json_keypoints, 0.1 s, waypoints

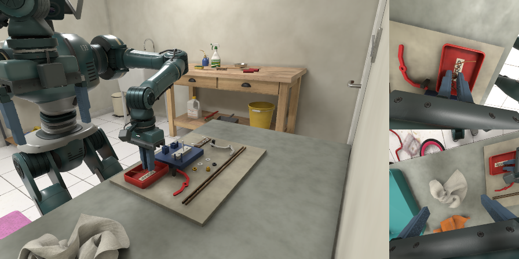R 476 -250 266, 0 0 -100, 0 100 0, 110. L 449 -11 53, 1 -1 -100, -100 2 -1, 12. Base. Camera 922 -444 413, -53 77 -37, 83 56 -3
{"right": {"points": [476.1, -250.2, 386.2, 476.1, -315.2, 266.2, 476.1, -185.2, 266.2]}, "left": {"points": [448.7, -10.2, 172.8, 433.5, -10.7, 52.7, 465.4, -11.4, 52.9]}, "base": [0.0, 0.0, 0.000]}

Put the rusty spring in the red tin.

{"right": {"points": [476.3, -250.2, 386.0, 476.3, -315.3, 266.0, 476.3, -185.3, 266.0]}, "left": {"points": [448.1, -12.5, 146.2, 435.6, -13.0, 26.1, 462.1, -13.7, 26.3]}, "base": [-0.2, 0.1, 0.000]}
